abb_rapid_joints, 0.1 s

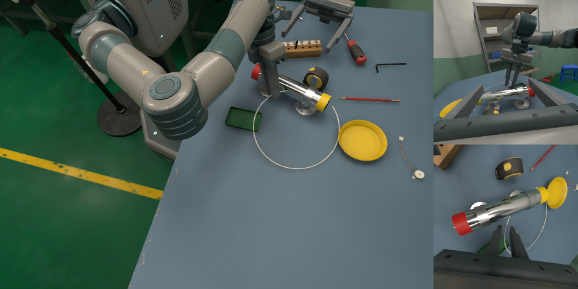R joints 104 24 -95 120 -96 97 37, 554 -99 79, 32 -20 -93, 78 -50 37, 22. L joints 48 36 -35 98 -51 66 -59, 585 60 151, -13 -99 -7, -99 13 -2, 128. Torso joints 535. Base. Camera 703 -558 738, -30 32 -90, 87 48 -12
T_ROB_R: MoveAbsJ [104.5,24.4,-95.0,120.0,-96.0,97.3,37.0], vmax, fine, tool0;
T_ROB_R: g_MoveTo 22.3;
T_ROB_L: MoveAbsJ [48.3,36.4,-34.8,98.3,-51.0,65.7,-59.0], vmax, fine, tool0;
T_ROB_L: g_MoveTo 128.0;
Set_torso [534.8];
Set_base [0.0,0.0,0.0];

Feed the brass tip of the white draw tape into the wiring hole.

T_ROB_R: MoveAbsJ [103.0,31.9,-94.7,127.3,-100.9,92.4,26.8], vmax, fine, tool0;
T_ROB_R: g_MoveTo 46.0;
